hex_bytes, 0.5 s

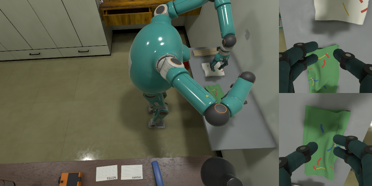R 512 875 467, 7 100 0, -96 6 -27, 24, tips 0 -21 145, 12 20 146, -12 20 146. L 503 870 731, 6 100 -2, 100 -6 3, 24, tips 0 21 145, 12 -20 147, -12 -20 146. Base. Camera 1840, -4 85 53, 100 5 0

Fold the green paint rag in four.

7D47EB8187F77E472DB4780078B8018008738018008737FF8058077FA800800800CE4800800800800800800800800800800800800
